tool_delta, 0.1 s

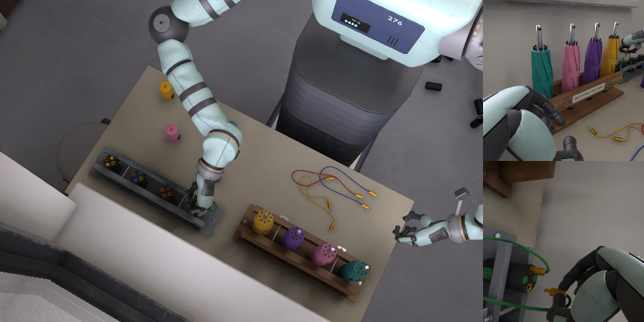R -106 1197 244, -63 77 -11, 15 -1 -99, 0, tips 15 30 90, 15 47 92, 5 37 55. L 399 1172 197, -52 71 48, 69 0 73, 8, tips 15 -25 90, 15 -54 91, 5 -36 62. Base. Camera 1312, 2 96 28, 100 -2 0

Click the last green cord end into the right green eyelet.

R501500500500499500500t500503499i500497499m500500500 L500500500500500500501t500500500i500500500m500500500 B500500500
